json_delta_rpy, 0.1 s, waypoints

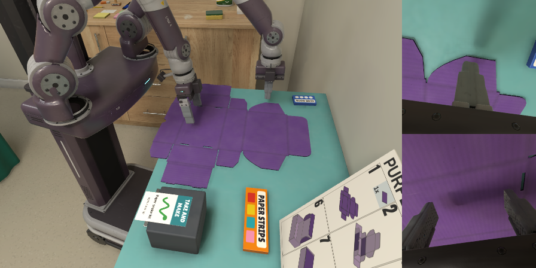R 313 82 40, 16 2 -99, -16 99 0, 94. L 532 258 45, 4 0 -100, 98 19 4, 0. Base. Camera 647 -602 599, -31 68 -66, 92 38 -4

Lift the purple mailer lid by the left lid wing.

{"right": {"position": {"x": 0.5, "y": -1.5, "z": -0.3}, "rotation": {"roll": 0.2, "pitch": 0.0, "yaw": 0.9}}, "left": {"position": {"x": 66.3, "y": -6.1, "z": -8.7}, "rotation": {"roll": 0.2, "pitch": -2.3, "yaw": -0.7}}}
